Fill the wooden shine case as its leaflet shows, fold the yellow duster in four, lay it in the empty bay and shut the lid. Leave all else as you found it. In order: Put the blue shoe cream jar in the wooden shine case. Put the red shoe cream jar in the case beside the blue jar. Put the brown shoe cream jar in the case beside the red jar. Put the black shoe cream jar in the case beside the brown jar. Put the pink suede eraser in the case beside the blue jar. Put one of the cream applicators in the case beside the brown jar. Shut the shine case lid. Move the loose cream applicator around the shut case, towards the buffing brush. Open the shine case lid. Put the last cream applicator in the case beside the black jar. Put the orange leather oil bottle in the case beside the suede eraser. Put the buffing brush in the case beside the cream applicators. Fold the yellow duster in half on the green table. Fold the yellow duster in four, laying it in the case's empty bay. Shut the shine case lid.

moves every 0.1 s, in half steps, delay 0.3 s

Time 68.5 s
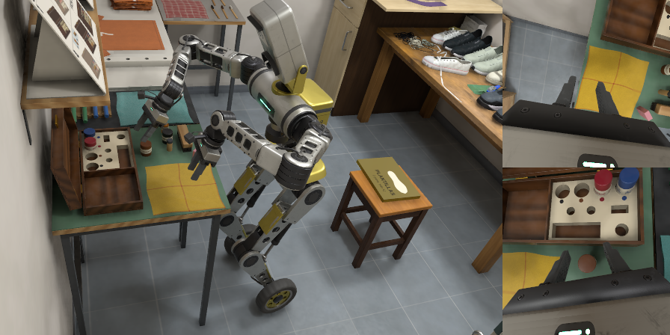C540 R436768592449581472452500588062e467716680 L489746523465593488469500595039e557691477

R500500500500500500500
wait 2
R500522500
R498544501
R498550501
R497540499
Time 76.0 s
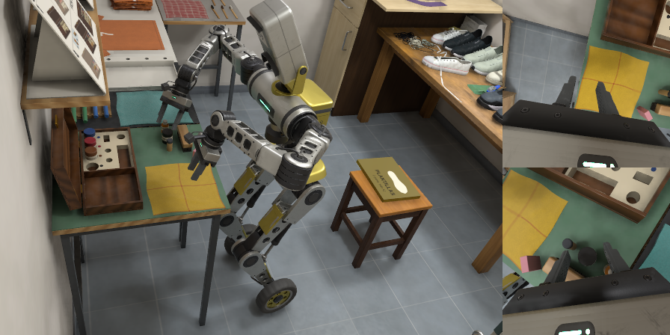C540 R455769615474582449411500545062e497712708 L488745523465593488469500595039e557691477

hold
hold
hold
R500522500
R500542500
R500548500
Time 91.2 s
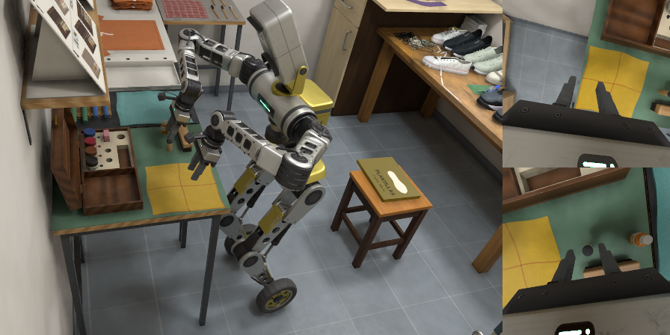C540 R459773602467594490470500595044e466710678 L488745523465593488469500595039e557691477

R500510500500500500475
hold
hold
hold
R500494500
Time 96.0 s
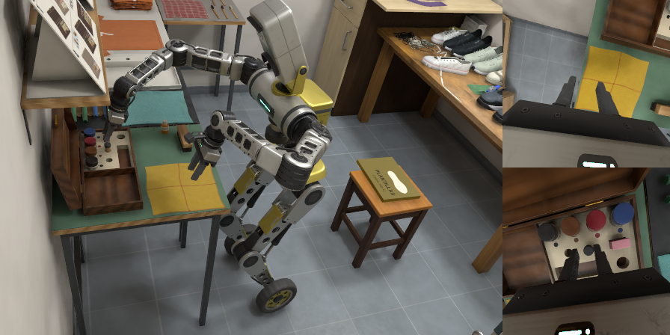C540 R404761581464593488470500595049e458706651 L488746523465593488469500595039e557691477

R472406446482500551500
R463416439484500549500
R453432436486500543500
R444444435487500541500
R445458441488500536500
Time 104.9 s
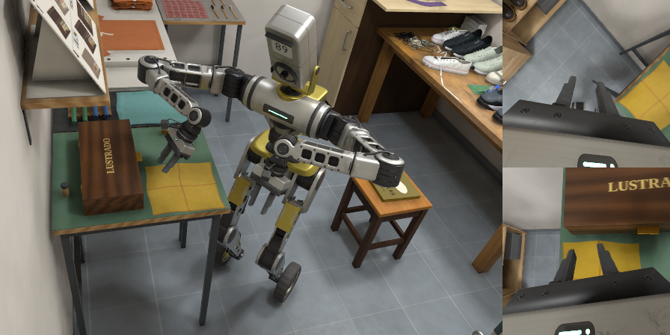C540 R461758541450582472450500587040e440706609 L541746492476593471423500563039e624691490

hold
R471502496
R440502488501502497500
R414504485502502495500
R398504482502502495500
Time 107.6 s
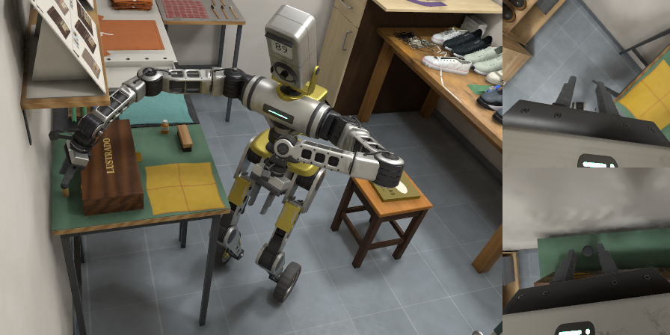C540 R383770527458588479457501590040e441713601 L541745493476593471423500564039e624691490

R499526498
R499508498500500500479
R500500500
hold
hold
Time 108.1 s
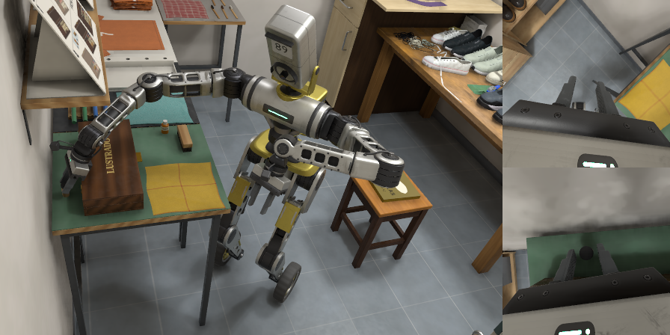C540 R383780526458588479457500590037e442717599 L541746493476593471423500564039e624691490

R500494500500500500495
R500470500
R500442500
R500420500
R504412501
R523416500500496500500e495462517
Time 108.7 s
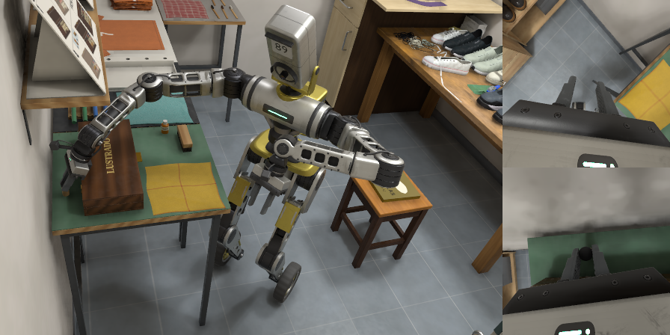C540 R383776526458588479457500590022e441715600 L541746493476593471423500564039e624691490

R547428500500492500500e496462529
R580456499500486500500
R606486498502484499500
R616498498502482499500
R621502499502480499500
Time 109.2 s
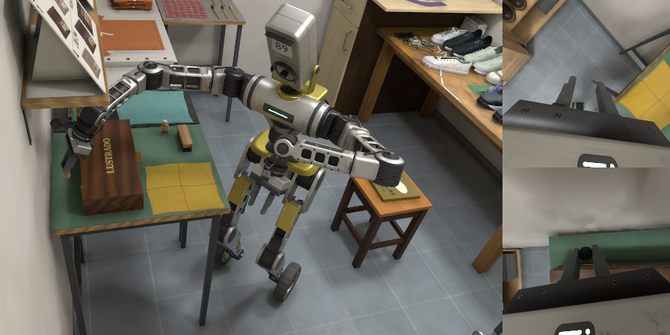C540 R390754526458588477453500588022e440706607 L541746493476593471423500564039e624691490

R621502499499480498500
R620502497499482498500
R620502497499482498500
R623502498502480499500e501490491
R619502499502480499500
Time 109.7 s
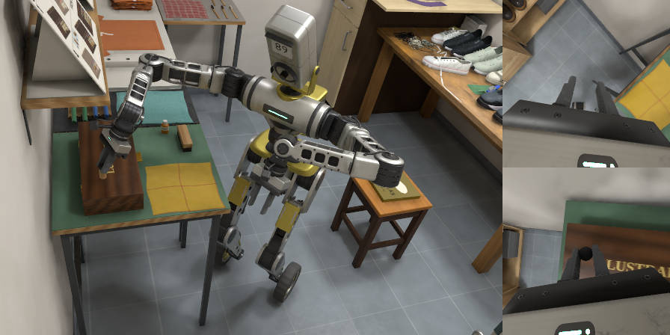C540 R422754526463588471438500578022e440706614 L541745493476593471423500564039e624691490

R612502498499482498500
R589502498499486498500
R561500499500490500500
R532502499
hold
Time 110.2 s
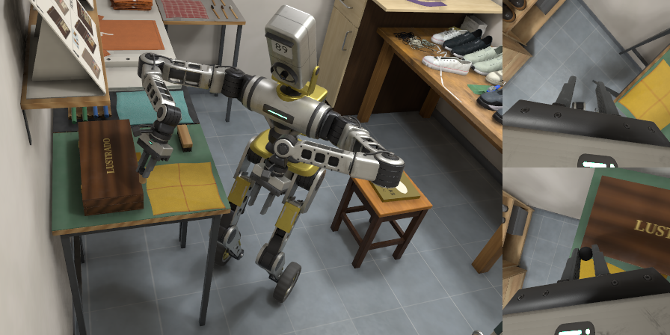C540 R453754525468588465425500567022e440704609 L541746493476593471423500564039e624691490

hold
R500500500
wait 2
B500500497
B500500487
B500500473
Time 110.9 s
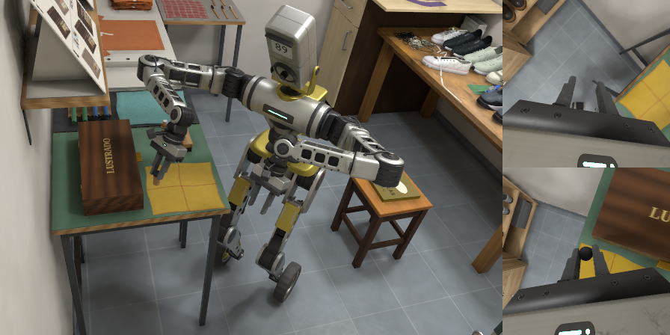C540 R459754525469588464424500565022e440704607 L541745493476593471423500564039e624691490

R498500501 L498500501 B500500459
R497500503 B500500447
L498500501 B500500438
B500500432
L498500501 B500500428
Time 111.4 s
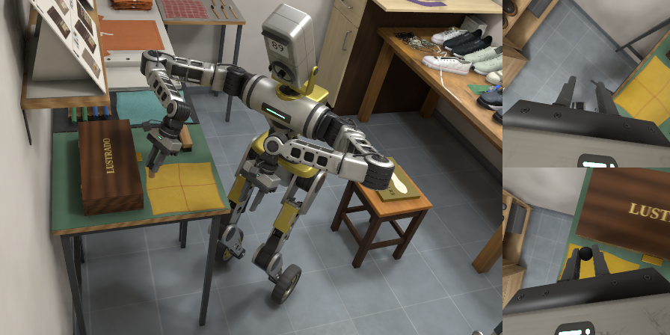C540 R451754538465588468432500573022e442704623 L528746496473593474431500573039e610691484

B500500427
B500500430
B500500435
B500500442
B500500452
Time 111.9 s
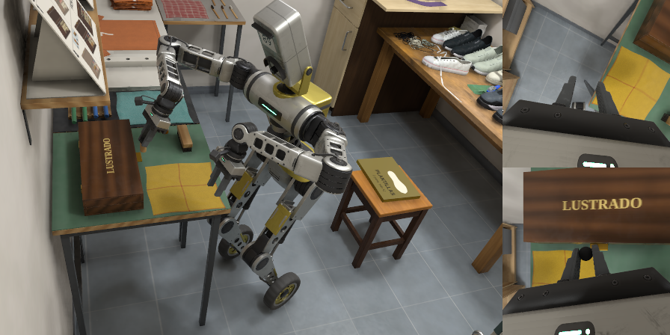C540 R439754572458588478454500589022e453704656 L502746511467593482453500588039e578691477

L502500499 B500500465
B500500479
R501500497 B500500492
R501500496 L501500497
hold
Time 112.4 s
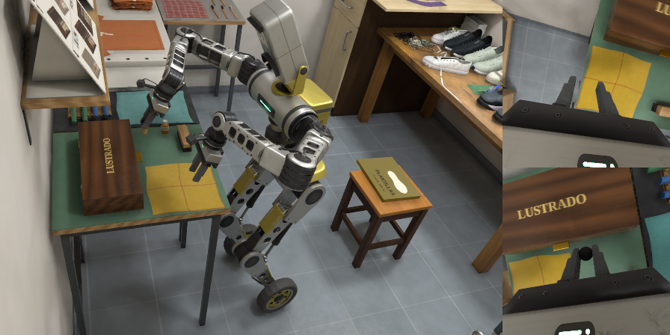C540 R437754593455588485468500595022e464704674 L489746523465593488468500595039e558691477

hold
hold
R499534504
R500568506
R500584506500502500500
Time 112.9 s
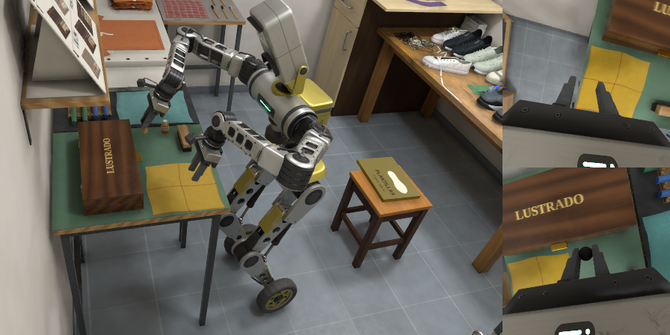C540 R437754593455588485469500595022e464704673 L489746523465593488468500595039e559691477

R501582504
R501570502
R500556500
R500538500e497508492
R500524500
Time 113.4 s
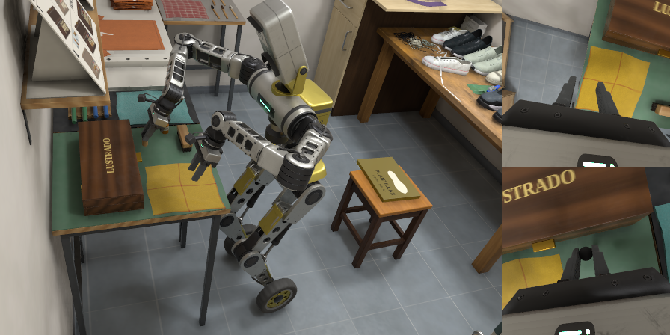C540 R437774594455588486470500595022e463713673 L489746523465593488468500595039e558691477

R499510498
R500504500
hold
hold
R500500500500500500516
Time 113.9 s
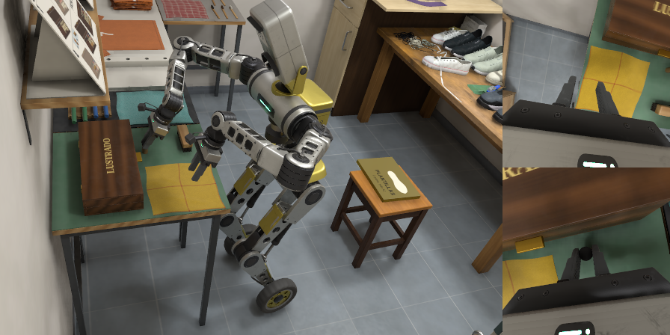C540 R437780594455588486469500595022e463714672 L489746523465593488468500595039e558691477

hold
hold
hold
R500486500
R500460500
R499438498
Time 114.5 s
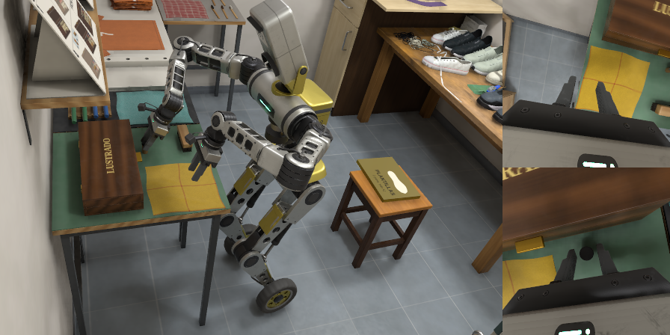C540 R437780594455588486470500595038e463714672 L489746523465593488468500595039e558691477

R501430496
R504442469497500510500
R505464426491500527500
R507484402488500538528e470502411
R507498402488500538500e473510403
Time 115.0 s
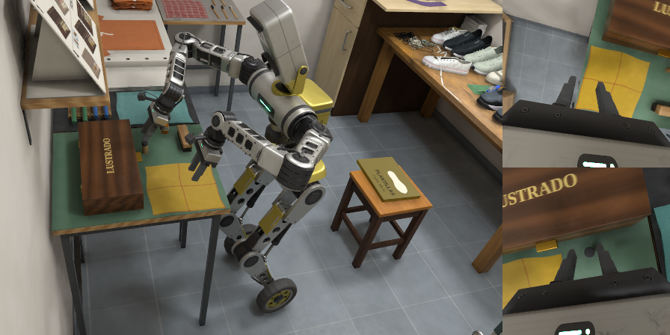C540 R437766591452587485470500595038e462709671 L489746523465593488468500595039e558691477

R501516427491500527500e483520423
R498540465494500513500e495526457
R492554490
R490552497
R496538499
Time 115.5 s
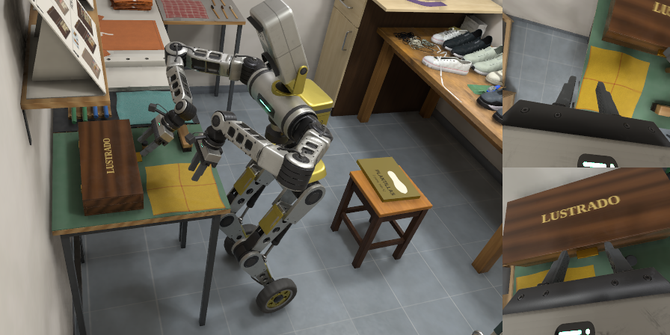C540 R438768571432570478470500595066e457713651 L489746523465593488468500595039e558690477

R498516501
R500504500500500500478
hold
hold
hold
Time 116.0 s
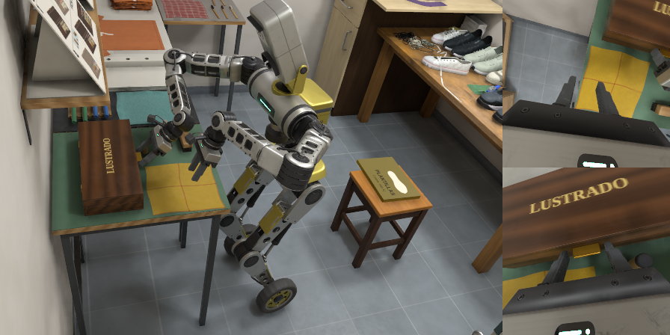C540 R436776570431569478470500595052e457717650 L489746523465593488468500595039e558690477

R497482497
R492450496498500505492
R480418492496500512500e498462507
R466400489495500515500e500450506
R451394484493502515500
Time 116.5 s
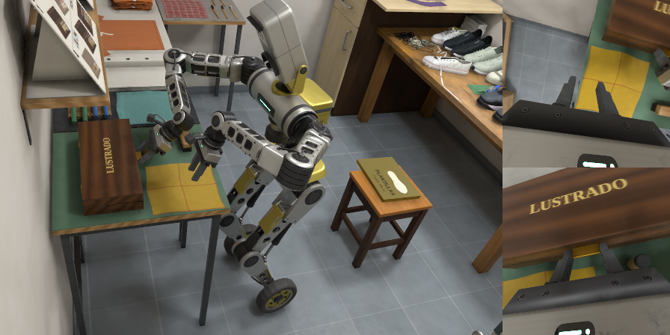C540 R436771570431569478469499595050e457715650 L489746523465593488468500595039e558690477

R439398479493502515500
R429406475495502515500
R420416472495500517500
R413428470495500515500
R406440468495502515500e501482474
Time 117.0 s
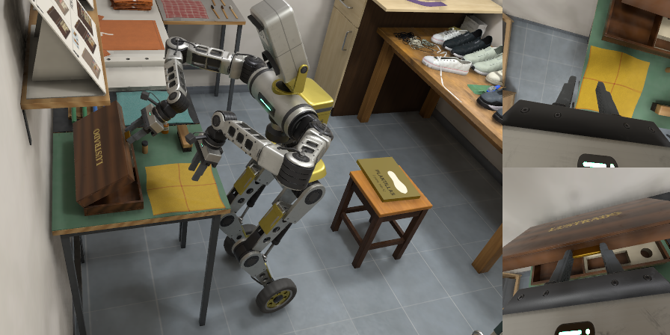C540 R424745566423559475469500595050e457704651 L489745523464593488468500595039e558690477

R399454467495502515500e500488466
R399468467495500515500e499500462
R406480468496500512500e498506460
R423494475497500510500e498510460
R437500480497500510500
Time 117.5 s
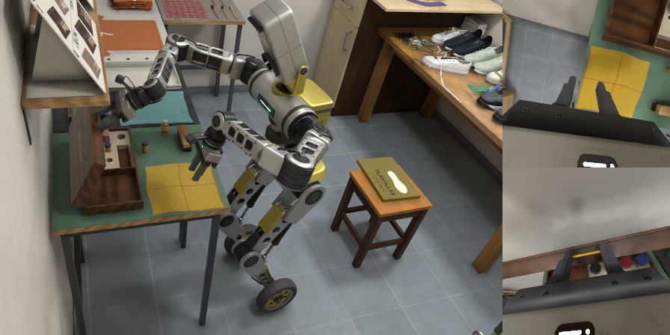C540 R399729558416548473469500595050e457701644 L489745523465593488468500595039e558691477

R447504483496500508500
R452508485498502507500
R459508487498500505500
R464510490499500504500
R467510491499502504500
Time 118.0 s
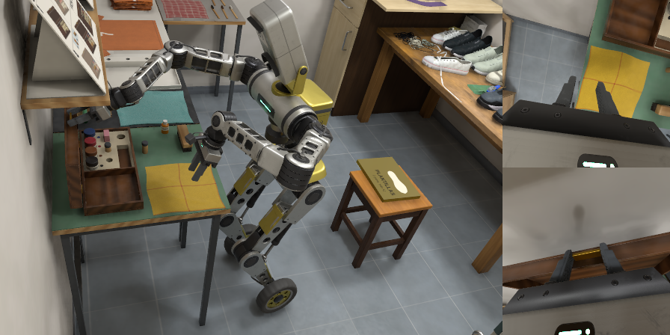C540 R382728553413541472469500595050e457703635 L489746523465593488468500595039e558691477

R476508492
R488506496499500503500
hold
hold
R501504502500500500516
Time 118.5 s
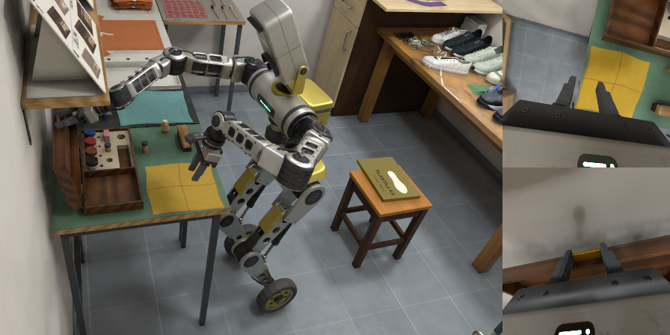C540 R375729550412538471469500595050e458706629 L489746523465593488468500595039e558691477

hold
R498500501
hold
R504498501
R527490509
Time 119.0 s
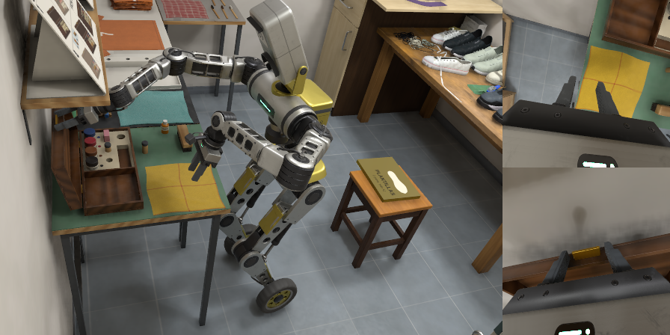C540 R375730551412538471469500595066e458706630 L489746523465593488468500595039e558691477

R552480520
R569486530501500496500e497476556
R576502538504498488500
R580530552508494480500
R585554563511492472478
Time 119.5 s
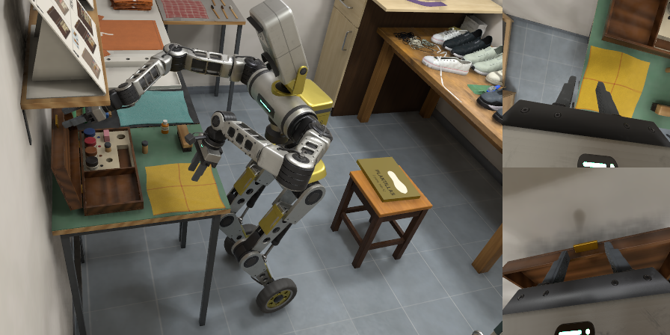C540 R384727554412539471469500595066e457703638 L489746523465593488468500595039e558691477

R585566569512492468500
R587568569512492468500e512502574
R587568569514492467500e515502571
R587566569514490467500e518508566
R587568569514490467500e519510559
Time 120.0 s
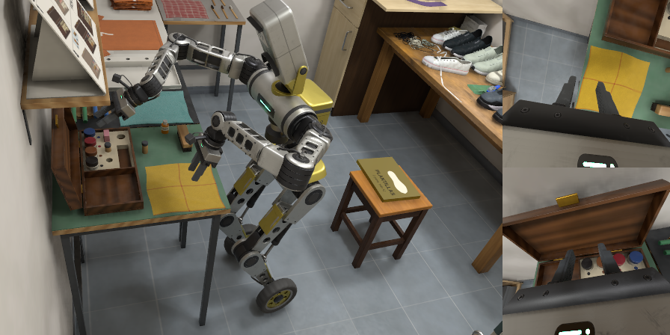C540 R407740571426560470463500593044e459703658 L489746523465593488468500595039e558691477

R585568569516492469500
R579566565517492470500
R569568556514492474500
R547568536508496482500
R523560517
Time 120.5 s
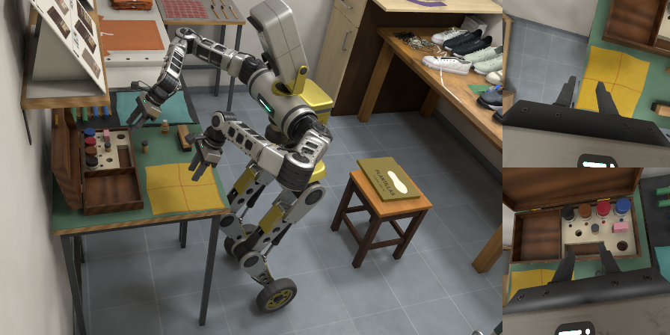C540 R430757589449582475455500589044e464706674 L489746523465593488468500595039e558691477

R509536507
hold
hold
hold
hold
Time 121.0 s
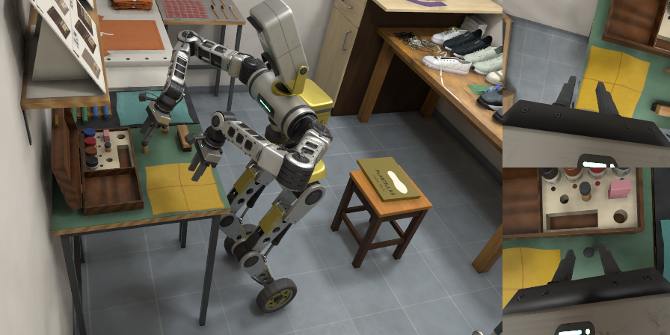C540 R437769594455586477453500589044e466710678 L489746523465593488468500595039e558691477

hold
R497522499
R497544499e497510497
R498550501e495512493
R498542501
R500526500
R500508500500500500475
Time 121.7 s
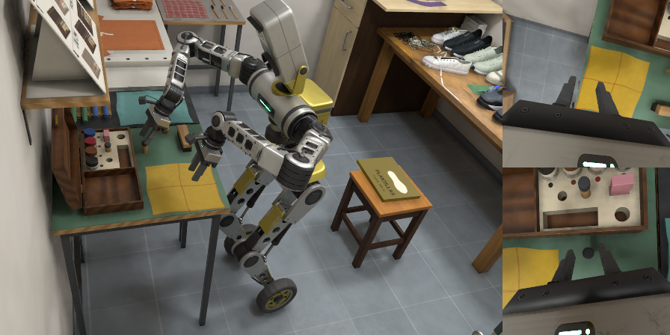C540 R437775594456587477453500589044e465712677 L489746523465593488468500595039e558691477

hold
hold
hold
R500496500
R500472500500500500495
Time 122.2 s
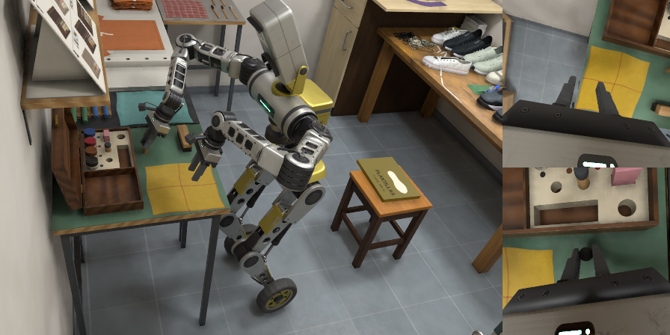C540 R436780594456587477454500589023e465713676 L489746523465593488468500595039e558691477

R500444500
R501422502
R495416498
R475430477e492466477
R449452453
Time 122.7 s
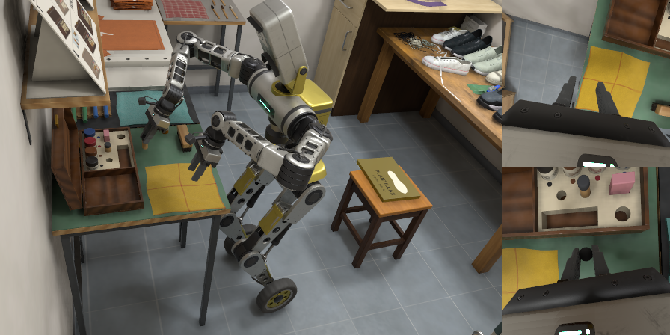C540 R436769594455586477454500589022e466710678 L489746523465593488468500595039e558691477

R429476434
R420494427
R418502426
R421508429
R442532446
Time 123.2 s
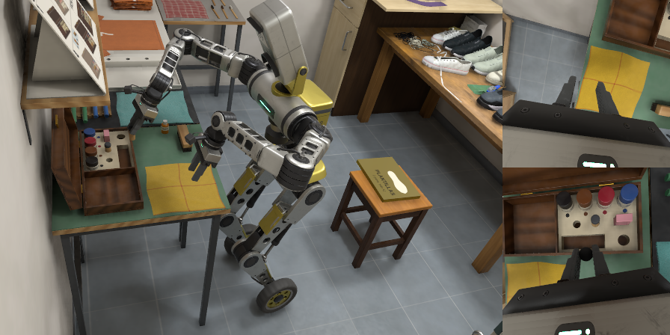C540 R422758581456587477454500589022e460705664 L489746523465593488468500595039e558691477

R466556470e493522462
R485562488e498522482
R495554498e498518490
R500532500e499516498
R501508502
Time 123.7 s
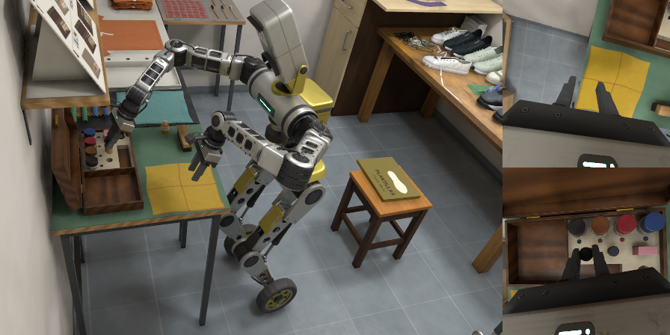C540 R409767569456587477454500589022e457709649 L489746523465593488468500595039e558691477

hold
hold
hold
hold
R498502501
R498504501
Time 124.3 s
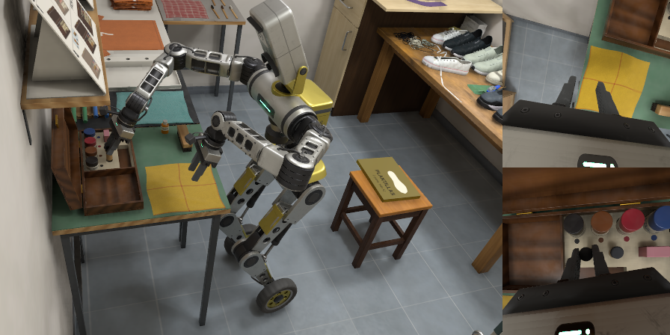C540 R409771569455586477454500589022e457711649 L489746523465593488468500595039e558691477

R499516503
R500526500
R500530500
R500526500
R501516502
R500506500
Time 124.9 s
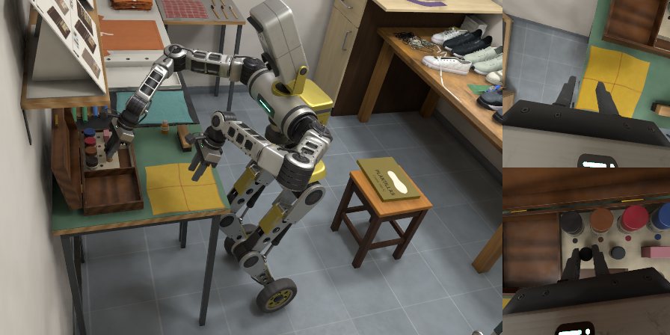C540 R408776569455586477454500589022e457713649 L489746523465593488468500595039e558691477

hold
hold
R500502500500500500510
R500502500500500500506
hold
hold
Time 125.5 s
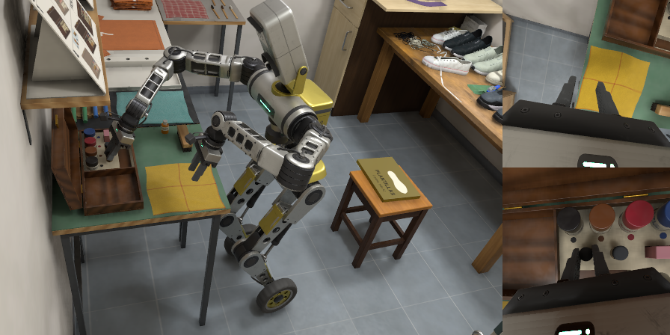C540 R409778569455586477454500589032e457714648 L489746523465593488468500595039e558691477

R500486500
R500462500
R509448512
R522454532
R537470555501500497500
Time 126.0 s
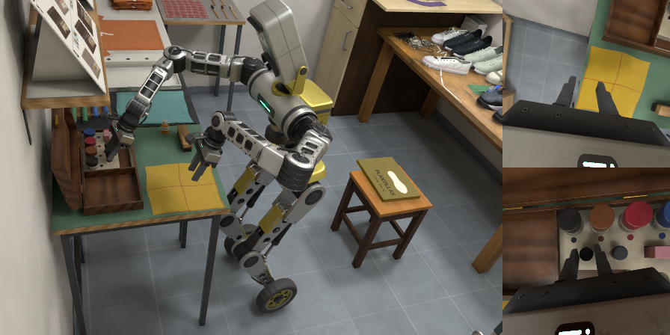C540 R408775569455586477454500589028e457713649 L489746523465593488468500595039e558691477

R551486577e519484580
R561498591501500497522
R564502594
R564502594
R565502596
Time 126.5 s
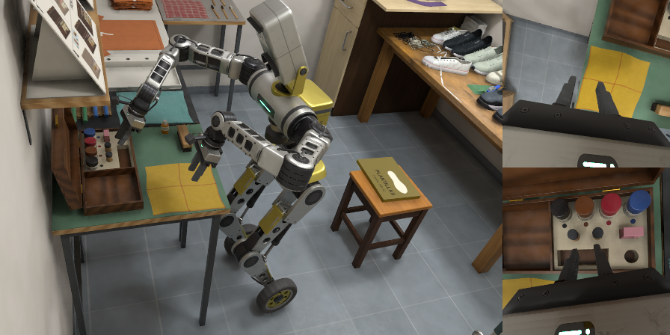C540 R420767586456587477454500589037e461708668 L489746523465593488468500595039e559691477

R565502596501500497500
R565502596
R564502594
R563502592501498497500
R555504580
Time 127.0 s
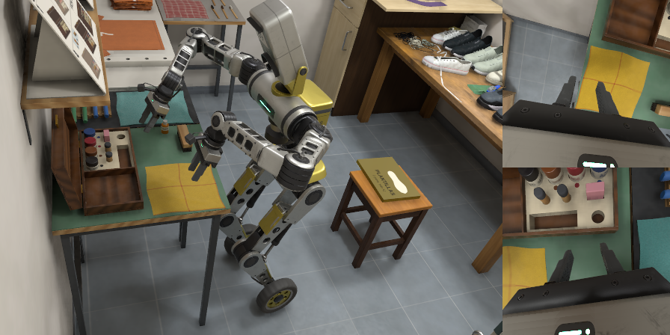C540 R437768612457587477454500589050e477711694 L489746523465593488468500595039e559691477

R539510560
R523512534
R509508514
R501502504502500499500
hold
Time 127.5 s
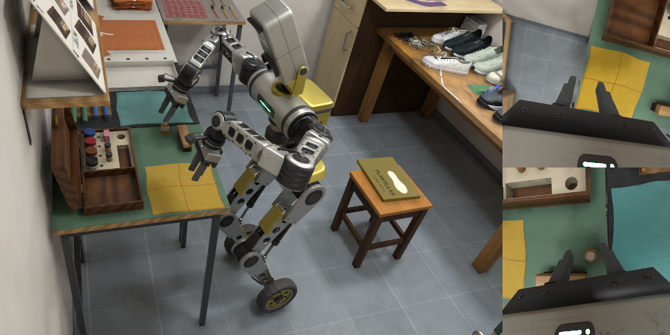C540 R450769630458588477453500588050e499714709 L489746523465593488468500595039e559691477

hold
hold
R500518500
R500536500
R498542501
R498540501
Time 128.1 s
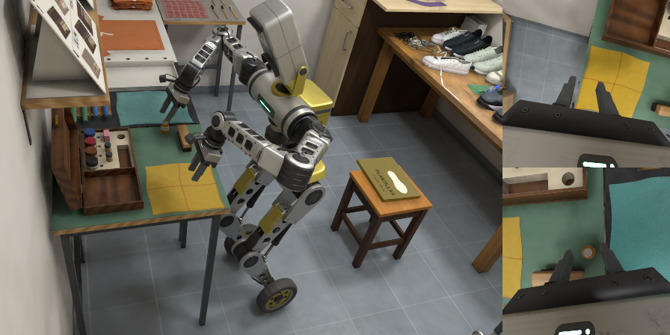C540 R450770630458588478453500588050e499714709 L489746523465593488468500595039e559691477

R500538500
R500532500
R500518500
R501506502500500500474
hold
